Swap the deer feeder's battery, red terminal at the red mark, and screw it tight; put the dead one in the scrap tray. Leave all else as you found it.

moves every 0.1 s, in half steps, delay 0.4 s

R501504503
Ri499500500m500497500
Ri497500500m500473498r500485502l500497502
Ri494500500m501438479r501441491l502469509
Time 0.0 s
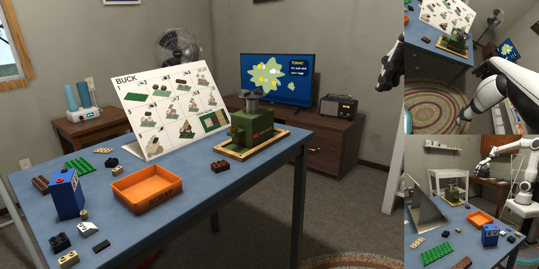C522 R613545390500600499465500594137t521485675i530648677m506649678r482650673l460647646e564472286

Ri493500499m502425446r502417458l509424494
Rm503449441r503434425l510416453
Rm502480460r501474440l505452435
Rm501496486r501495474l502489452
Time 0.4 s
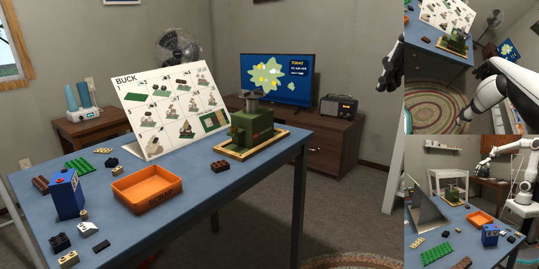C522 R613545390500600500465500594137t521485675i529648677m506639678r482645673l460646646e564472286

Rm500499491r501500497l500501485
Rr501500497l501500497
Rr501500497l501500497 B501498501
Rr500500497l500501496 B503491505
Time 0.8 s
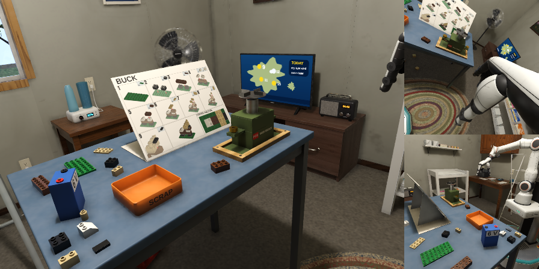C522 R613545390500600500465500594098t521484675i522643678m509562615r485557603l470553605e564472286

Rr500500497l500500498 B506482510
Rl500501499 B510472515
B513464519
B516457523
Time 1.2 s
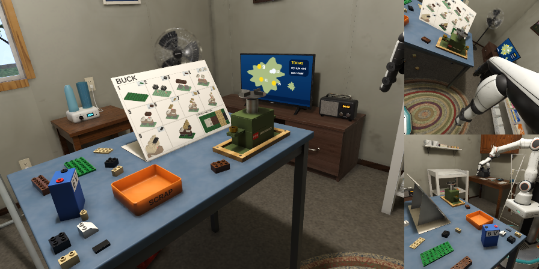C522 R613545390500600500465500594097t521484675i522643678m509562606r486557597l470555587e564472286

B519451527
B523444529
B525440533
B524438535
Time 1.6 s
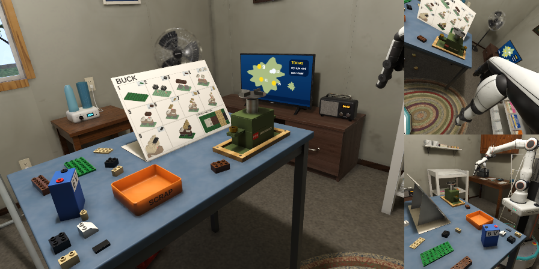C522 R618546402500600499460500592097t521484675i522643678m509561606r486557594l470556585e573472294

B523437535
B523435536
B523438535
B523438535
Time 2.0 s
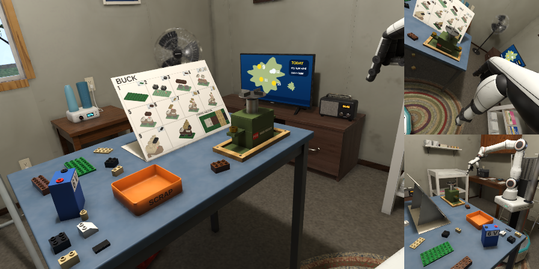C522 R625545424500600500452500588097t521484675i522643678m509561606r486557594l470556585e587472309

B522442532
B520446530
B518451527
B515458523
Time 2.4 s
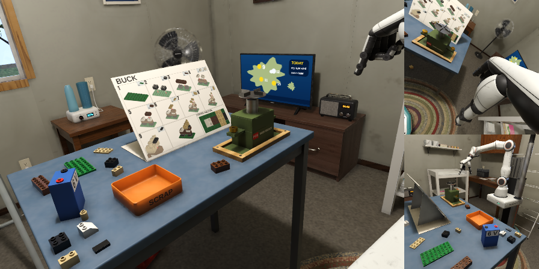C522 R630545449500600499443500582097t521484675i522643678m509561606r486557594l470556585e605472330

B512467519
B509476514
B506484509
hold
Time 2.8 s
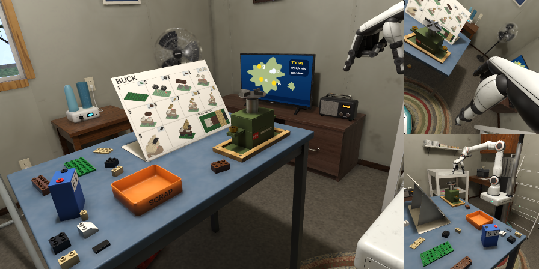C522 R633545469500600499436501577097t521484675i522643678m509561606r486557594l470556585e618472350

hold
hold
hold
hold
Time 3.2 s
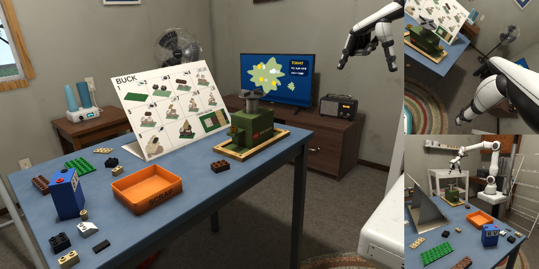C522 R633545478500600499433501574097t521484675i522643678m509561606r486557594l470556585e624472360

hold
R498500499
Re499512497
Re499520497
Re499526497
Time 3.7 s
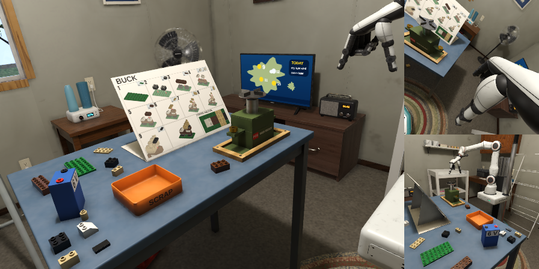C522 R633545478500600499433500574097t521484675i522643678m509561606r486557594l470556585e624472360

Re499528497
R501500498e501532498
Re500536500
Re500540500
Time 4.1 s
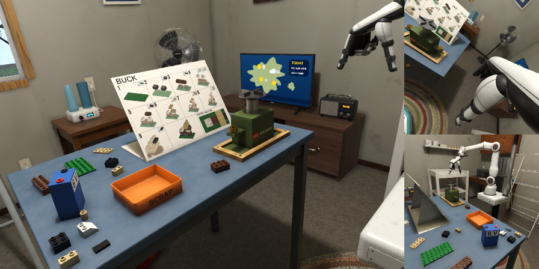C522 R633545478500600499433500574097t521484675i522643678m509561606r486557594l470556585e624474360

Re501542503
Re500542504
Re502542505
Re502542507
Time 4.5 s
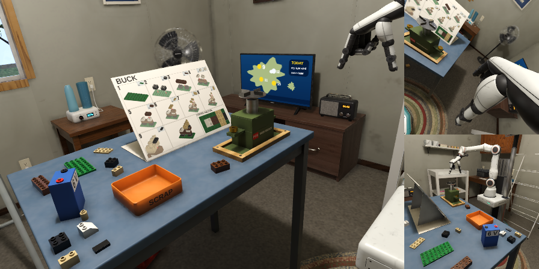C522 R633545478500600499433500574097t521484675i522643678m509561606r486557594l470556585e624481360

Re503542508
Re503540508
R498504499e503536508
Re503532508
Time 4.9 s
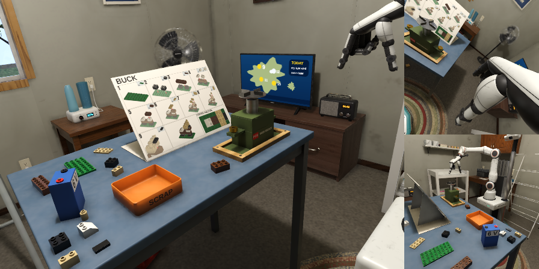C522 R633545478500600500433500574097t521484675i522643678m509561606r486557594l470556585e624490360

Re503526508
Re503520508
hold
Re502510505
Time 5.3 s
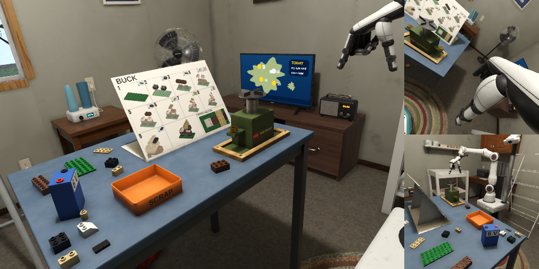C522 R633545478500600499433500575097t521484675i522643678m509561606r486557594l470556585e624499361

hold
hold
hold
hold
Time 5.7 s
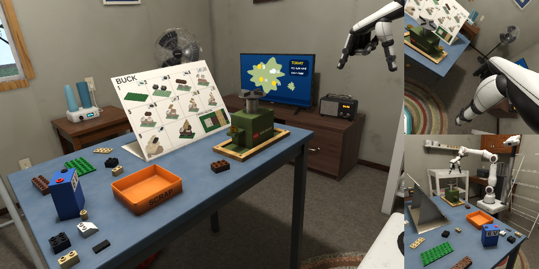C522 R633545478500600499433500574097t521484675i522643678m509561606r486557594l470556585e625503361

R483506500499502504500t500503501i500499500
R465510502498506506500t500508501i500493500
R446514501495508509500t500511501i500492499
R429518501493512512500t500512500i500492499
R414524501492514516500t500512500i500491499
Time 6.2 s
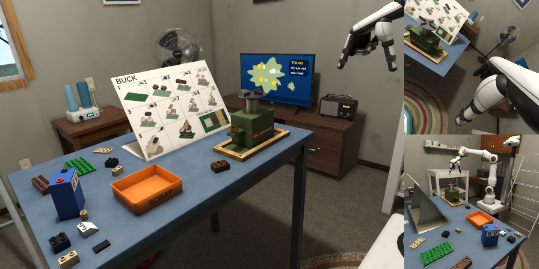C522 R633545478500600499433500574097t521484675i522643678m509561606r486557594l470556585e625504362

R405528502494516517500t500512500i500488500
R405532502493516519500t500513500i500487500
R405532502493516519500t500512500i500487500
R405532502493516519500t500511500i500488500
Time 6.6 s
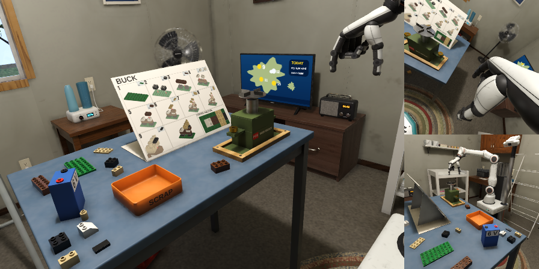C522 R622548478493600495438500578079t522497677i522632678m509561606r486557594l470556585e624504360

R403534501493516519500t500510500i500488500
R405534502493516519500t500510500i500488500
R405534502492516521500t500510500i500489500
R408536501493516519500t500510500i500496500
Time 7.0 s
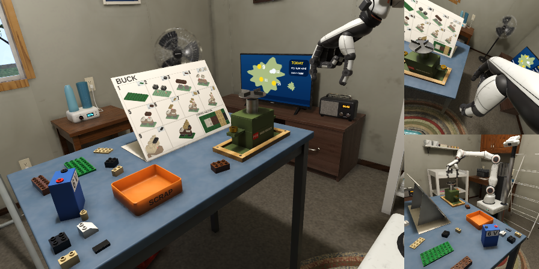C522 R603553478482598490446499584058t522511677i522618678m509561606r486557594l470556585e624504357

R409538502493518519500t500510500i500496500
R425536501495516518500t501509499i501488498m500501498r500500498l501500499
R440534500496512516500t499500500i499499500m500501500r500500499l501500500
R461530500498508512500t500503499i500497499
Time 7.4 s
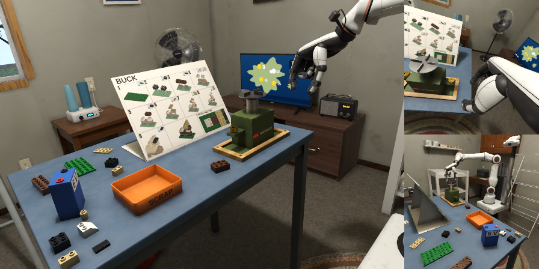C522 R582559479469594486457499590037t522524677i522603678m509561606r486557594l470556585e625504357

R478526500499506508500t501519496i502485496m500500497r500501497l500500498
Rt500500501i499502501m500499500r500500501l500500501
Ri498508502m500500501r500500501l500500501
R503502499500502500500t499490502
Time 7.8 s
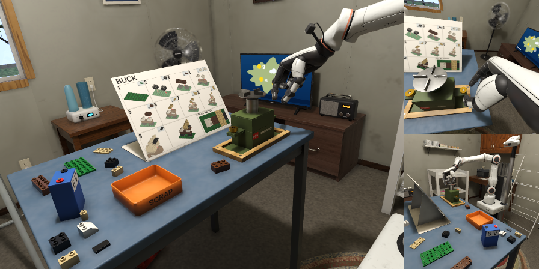C522 R563567479457589485467500594020t522536676i523593677m509562604r486557593l470556584e625504358

hold
R500502500
hold
hold
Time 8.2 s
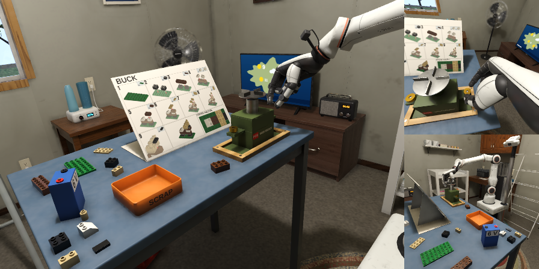C522 R559571479452587485470500595018t522539677i522594678m509562605r486557594l470556584e625504358

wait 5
R501504498
hold
R500502500
hold
R498504499500502500500t500501500i500499500
R494510500500512500500t500505499i500496499m500500499r500500499l500500499
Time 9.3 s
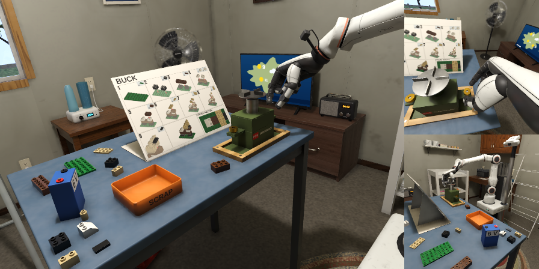C522 R559571479452587485471500596022t521536677i521597678m509562605r486557594l470556585e626504358

R489516500500524500500t500502500i500499500m500499500r499500500l500499500
R489522500502532501500m500500501
R490528498502536501500m500500501r500500501l501500501
R493530497502534501500
R497526497500526500500
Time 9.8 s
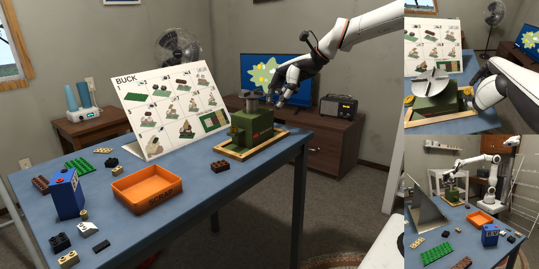C522 R558572480452587487474501597020t521538676i522595678m509562605r486557593l470556584e626504358

R501516498500516500500
R501508498
hold
hold
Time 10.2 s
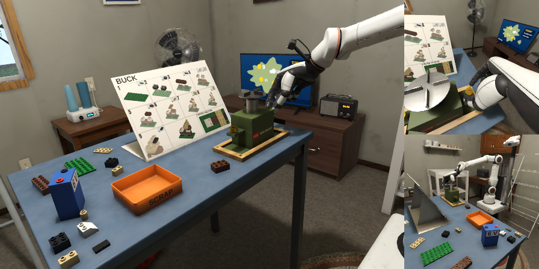C522 R556577480450586499499500600020t521538677i522596678m509562606r486557594l470555585e628504352

hold
hold
hold
hold
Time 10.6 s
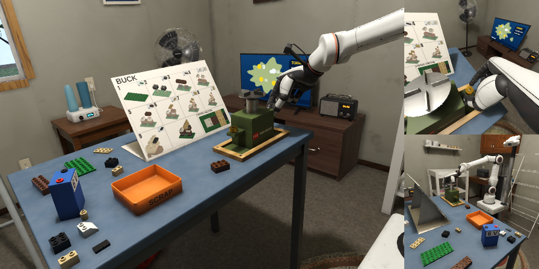C522 R555579480450586503506500600020t521538677i522596678m509562606r486557594l470555585e629505351

hold
R501504503t500504500i500497500
R502504505t500505500i500495500
R502504505500498500500t500505500i500495500
R501502503502496501500t500504500i500495500
R500502500503494499500t500499500i500495500
R500502500500492500500i500494500
R501504503498484499500t500505499i500495499m500500499r500500499l500500499
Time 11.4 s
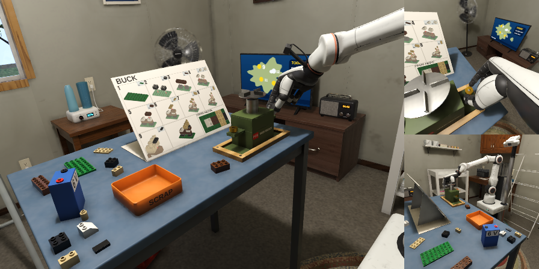C522 R556579481450587503506500600014t521542677i522592678m509562606r486557594l470555585e629505352

R501504503500472500500t501515497i502488496m500500496r500501496l500500497
R501504503500464500500t502522494i504480493m500499495r500500496l501500496
R500502504500458500500t502522493i504478492m500500495r500500496l501501496
R500502506500454500500t501522493i504477492m500500495r500500496l501501496
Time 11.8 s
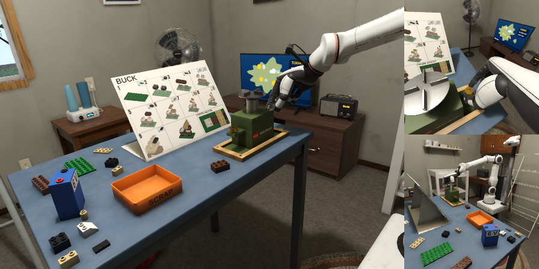C522 R556579481450587500500500600013t521541677i522588679m509562606r486557594l470555585e628504353

R498502506499452502500i503477492m500500496r500500496l501501496
R498500506499450502500m500500496r500501496l500501497
R496502505499442502500t500518495i502481494m500500496r500501496l500501497
R495502507500428500500t500515496i503484495m500500496r499501496l500501497
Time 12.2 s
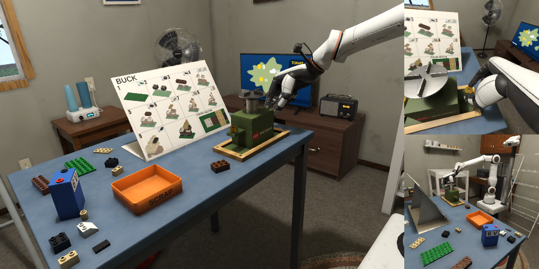C522 R556579481453587487473500596008t523545676i523587678m509562600r486557589l470556580e625504360

R493502508500420500500t500519495i503481494m500500496r499501496l500501497
R492502505497420501500t500521493i503478492m500501496l500501497
R492502503497422501500t500522493i503477492r500502498l500501498
R491502501497424501500m500502498
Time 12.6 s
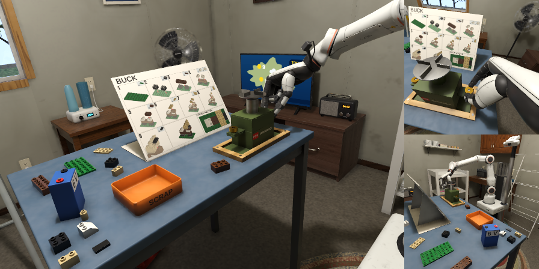C522 R555579481462587469436500577008t522545677i522587678m509562594r486558584l470558576e622505376

R492502499496430499500r500502499
R494504500496440499500
R496502499496464499500
hold
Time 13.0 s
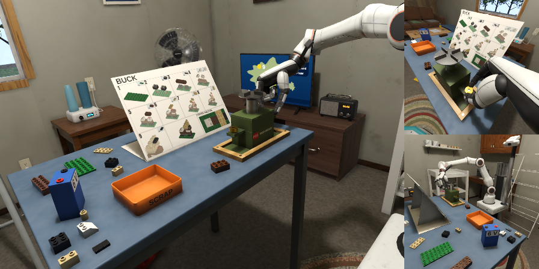C522 R555579482486588454404499528008t522546677i522587678m509563590r486560580l469559572e617514403

hold
Rt499519494i503480494
Rt500515495i503485495
R501502496500502500500t500505499i501495499
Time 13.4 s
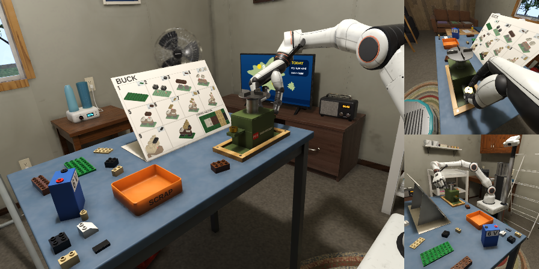C522 R554579482503587451400500493009t523545677i522587678m510564589r486561580l469559572e611526419

R503502497500508500500t500499500i500500499
R505502498500526500500t500499500i499501500
R508502497500544500500t500498500i499501500
R510500495502560501500t501498500i500501500
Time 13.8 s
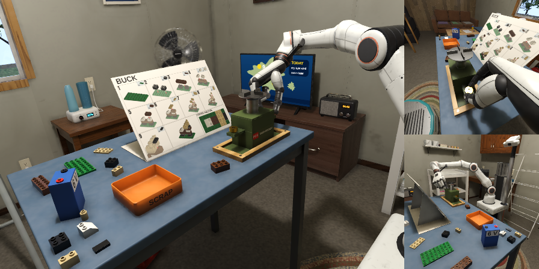C522 R554579482503587450400500494010t522545677i522588678m510564589r486561580l469559572e611527420

R510500495502572501500t501495500i500504500m500499502r500499502l500499502
R509500493504578501500t500496500i500505500m500501505r500496505
R509502493504582501500i500503500m499500507r500497509l501497507
R510500491504586500500m499498511r500500506l501499504
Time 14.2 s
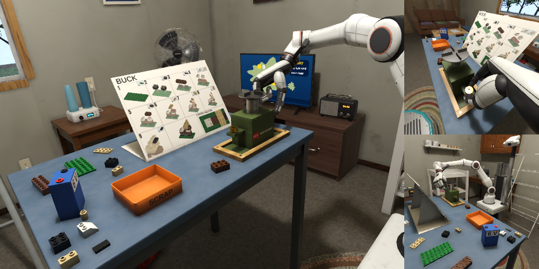C522 R555579482492586450401501516014t522543677i521590679m510564589r486561580l469559572e614521414

R509500488503584499500t499500500r500500504l502497505
R506498490504568500500m500500503r500500503l501498504
R503500493504552500500m500500503
R501502492503544499500m500500503r500500503l500500502
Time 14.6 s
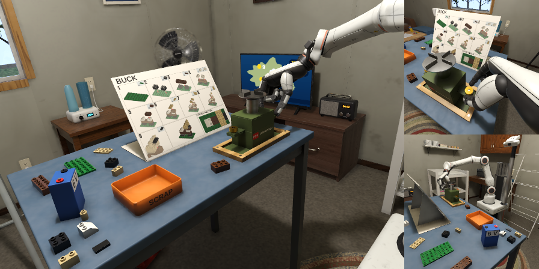C522 R555579482466586462426501567020t522539677i522595678m509564595r486557587l469556578e620509390

R501502492503544499500r500500503l500501502
R500502494503542499500m500500502
R500502494501540498500l500501502
R500502494501534498500
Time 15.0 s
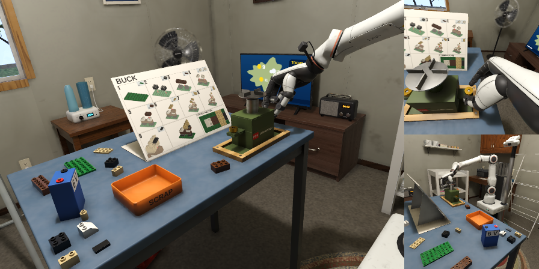C522 R556579481453586482465501594019t521539677i522595678m509562603r486557591l470554582e624504367

R500500494503532499500
R500500496502530501500
R498502495500528500500
R499502497501518498500
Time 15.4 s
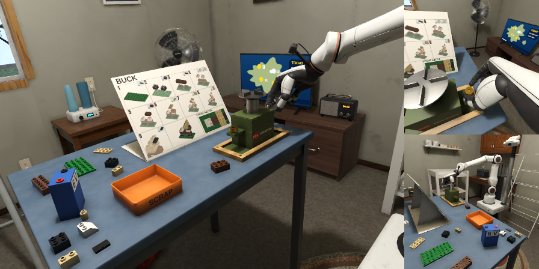C522 R556579481450587497495501600019t521539677i522595678m509562605r486557594l469556584e627504356

R498502499501508498500
R500502500
hold
hold
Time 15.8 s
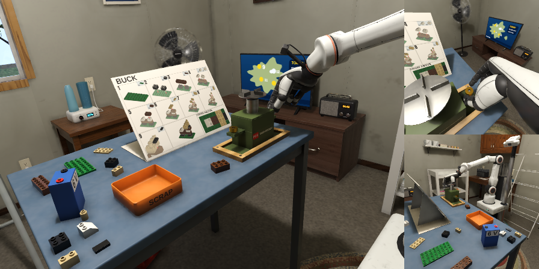C522 R555579481450586508516500599019t521539677i522595678m509562605r486557594l469556585e630505351

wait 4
R501502498500498500500t500506500i500494500
R503502497
R503502497500498500500t500505500i500494500
R501502498500496500500t499500500i500493500
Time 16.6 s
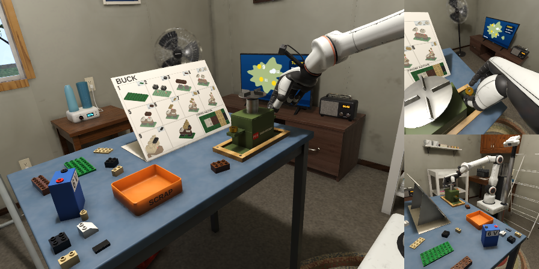C522 R556579481451587509518500598019t521539677i522595678m509562605r486557594l469556585e630505351

R500502500500494500500t500503499i500495499
R502502501500492500500t500509498i501490497m500500497r500500497l501500497
R502504501500484500500t501515496i502486495m500499495r500500496l501501496
R501504503500476500500t501516496i503485495m500500495r500500496
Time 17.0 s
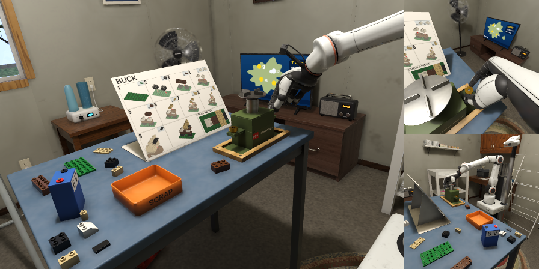C522 R556579480451587508516500599012t522543677i522590679m509562605r486557594l469556585e630505350

R501502503500472500500m500500495r500500496l501501496
R501502503500466500500t500514496m500500496r500500496
R500502504499462502500i502485495m500500496r500501496l500501497
R500502506499460502500m500500496r499501496l500501497
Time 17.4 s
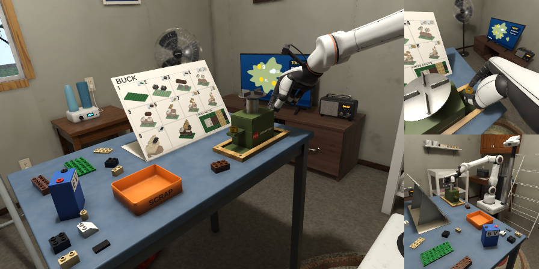C522 R556579480451587505509500600010t522544677i522588678m509562602r486557591l470556582e629505351

R499502504500458500500i502484495m500500496r499501496l500501497
R499500504500458500500m500500496r500501496l500501497
R499500504499460502500m500501496r500501497l500501497
R498502506499446502500
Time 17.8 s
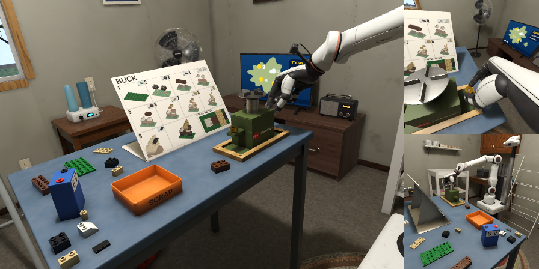C522 R556579480451587493485500599009t522545677i522588678m509562597r486558586l470557578e626504357

R495502507499428502500m500502498r499502498
R493502508499418502500
R492502505497416501500
R490502503498418499500
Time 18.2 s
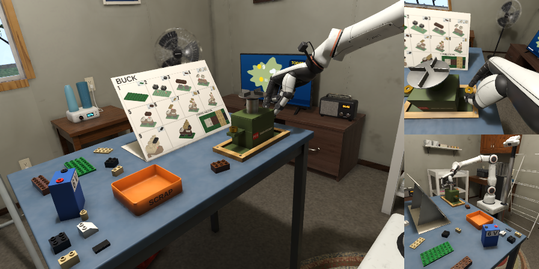C522 R556579481455587480459500591009t522545677i522588678m509562592r486559582l469559574e623504368

R490502503498422499500
R491502501498428499500
R492502499496436499500
R494502498496460500500
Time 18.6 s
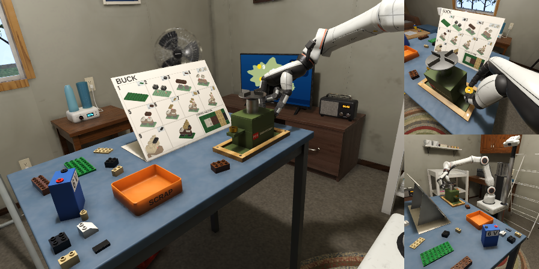C522 R555579481472587460418499557010t522545677i522588678m510564589r486560580l469559573e619510394

hold
R501502496498498499500
R501502498
hold
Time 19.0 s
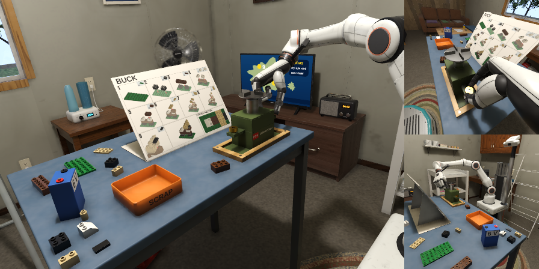C522 R555579481500588452400500500010t522545676i522588678m510564589r485560580l469559573e612524416

Rt499511497i502489497
R501502496500502500500t500504499i501496499
R503502497500506500500t500499500i500501500
R505502498500522500500t500499500
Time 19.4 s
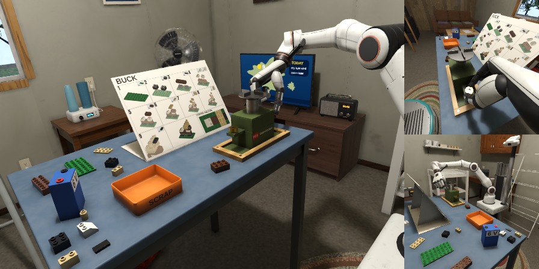C522 R554579481503587451400500493010t522545677i522587678m510564589r485560580l469559573e611526419

R507502498500542500500t500498500i499501500
R510500495500562500500t500498500i499502500
R511500494502574501500t501497500i500502500
R511498494504580501500t500498500
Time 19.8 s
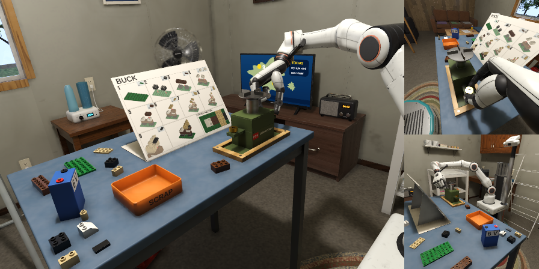C522 R554579481502587450400500495012t522544677i522589678m510564589r485560580l469559573e611526419

R511500494504584501500m500500503r500498503l500499502
R510500491504586500500m500498509r500497509l500499505
R509500488504582500500t499500500i499501500m500499506r500500507l500498505
R506500490504568500500m499499509r500499504l502496505
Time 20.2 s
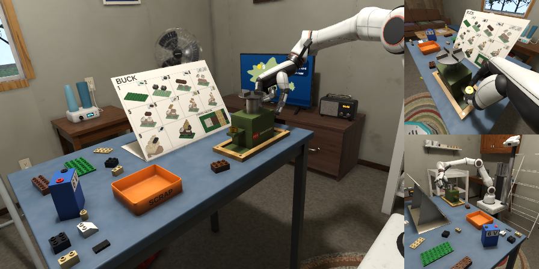C522 R555579481486586451404501528015t522541677i521591678m510564589r485560580l469559573e617514403

R505500491504552500500m499499507r500500503l502498505
R503502493503544499500m499499507r500500503l501499506
R503502493501542498500m500500503r500500503
R500502494501542498500i500499500m500501502r500500503
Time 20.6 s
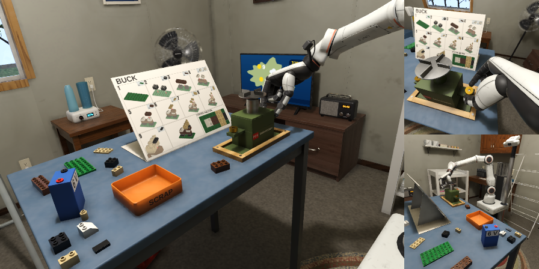C522 R555579481461586468438501578017t522540677i522592678m510563596r486558586l469558576e622505375

R500500494503540499500
R500500494503536499500r500499502
R500502494501532498500i501500500m499500501
R500502496501530498500
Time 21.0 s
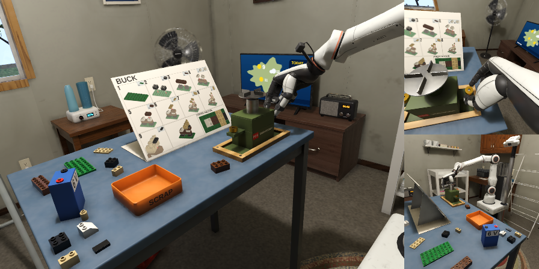C522 R556579480451586487476501597017t521540677i521594678m509561604r486558591l470555584e625504360

R499502497503528499500
R499500497503518499500
hold
R500502500
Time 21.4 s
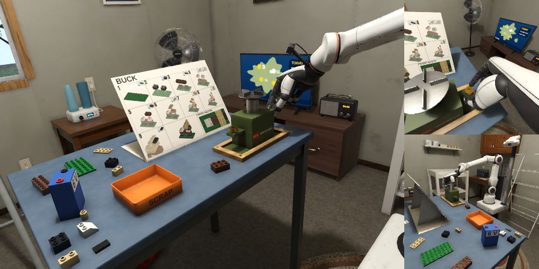C522 R556579480450586500501500600017t521540677i521593678m509562605r486557593l470555585e629505352

hold
Rt500503500i500497500
Rt500505500i500494500
Rt500505500
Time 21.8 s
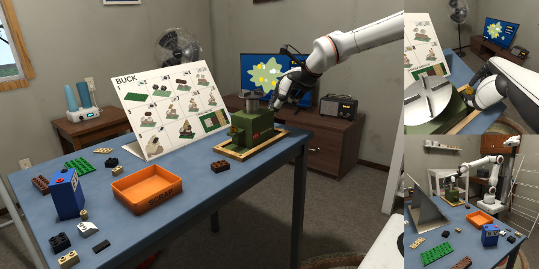C522 R556579480451587509517499598017t521540677i523593678m508562605r486557594l470555585e631505350

R502502501500498500500t500500499i501493500m499500500
R502502501500496500500t500503499i500496499
R500502500499494502500t501510498i501491497m500500497r500501497l501501498
R500502500500492500500t501516496i501487495m501500495r500500496l501501496
